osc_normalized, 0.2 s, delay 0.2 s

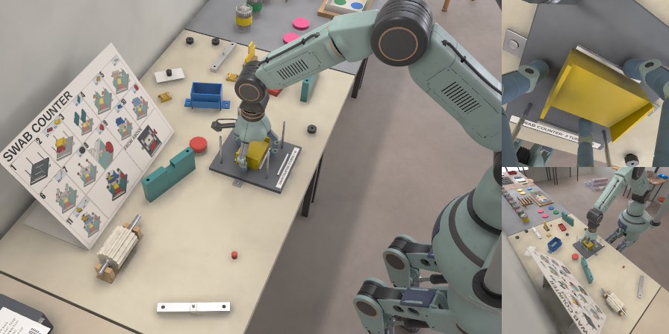R 530 177 32, 1 -1 -100, 25 -97 1, 86, tips 0 -50 146, 44 25 146, -45 26 146. Base. Camera 19 873 1013, 38 -52 -77, -79 -61 2

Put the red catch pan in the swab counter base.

[0.000, 0.000, 0.075, 0.000, 0.000, 0.000, -0.21, 0.000, 0.000, 0.000, 0.000, 0.000, 0.000, 0.000, 0.000, 0.000, 0.000, 0.000, 0.000]
